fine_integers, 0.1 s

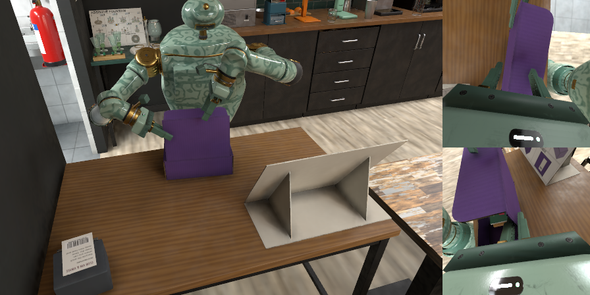R 566 -166 179, 8 81 -58, 100 -6 5, 8. L 553 -37 251, -4 -47 -88, -100 6 1, 56. Base. Camera 1506 -111 739, -83 11 -55, 14 99 -1
56560,-16563,17944,-16983,-16395,-9242,797,55268,-3679,25052,18781,-19899,4592,5625,0,0,0

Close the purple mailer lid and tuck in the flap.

56649,-16543,18035,-17086,-16196,-9276,413,55048,-3709,23893,18787,-19960,4579,5679,-20,-16,3
